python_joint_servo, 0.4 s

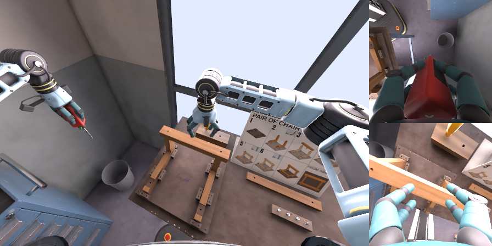R joints 85 29 -84 98 -94 94 -23, 464 -68 276, 0 0 -100, 2 -100 0, 60, tips 19 -38 131, 19 38 131, -19 39 131, -19 -38 131. L joints 91 68 -84 79 -91 97 74, 503 452 317, -1 0 -100, 46 89 0, 16, tips 19 15 130, 19 -17 130, -19 -19 130, -19 18 130. Torso joints 809. Base. Head 0 49. Camera 133 3 706, 66 0 -75, 0 -100 0
right.servo_j([1.487, 0.499, -1.473, 1.705, -1.639, 1.634, -0.395])
right.gripper.move(0.060)
right.move_thumb(0.019, -0.038, 0.131)
right.move_index(0.019, 0.038, 0.131)
right.move_middle(-0.019, 0.039, 0.131)
right.move_ring(-0.019, -0.038, 0.131)
left.servo_j([1.597, 1.187, -1.474, 1.382, -1.589, 1.696, 1.285])
left.gripper.move(0.016)
left.move_thumb(0.019, 0.015, 0.130)
left.move_index(0.019, -0.017, 0.130)
left.move_middle(-0.019, -0.019, 0.130)
left.move_ring(-0.019, 0.018, 0.130)
torso.move(0.809)
base.move(0.000, 0.000, 0.000)
head.move(0.002, 0.851)

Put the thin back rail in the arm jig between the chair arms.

right.servo_j([1.487, 0.749, -1.437, 1.853, -1.611, 1.659, -0.155])
right.gripper.move(0.052)
right.move_thumb(0.019, -0.035, 0.131)
right.move_index(0.019, 0.035, 0.131)
right.move_middle(-0.019, 0.035, 0.131)
right.move_ring(-0.019, -0.034, 0.131)
left.servo_j([1.599, 1.189, -1.473, 1.388, -1.589, 1.699, 1.289])
left.gripper.move(0.001)
left.move_thumb(0.018, -0.013, 0.115)
left.move_index(0.021, 0.026, 0.097)
left.move_middle(-0.017, 0.025, 0.097)
left.move_ring(-0.017, -0.025, 0.098)
head.move(0.005, 0.851)
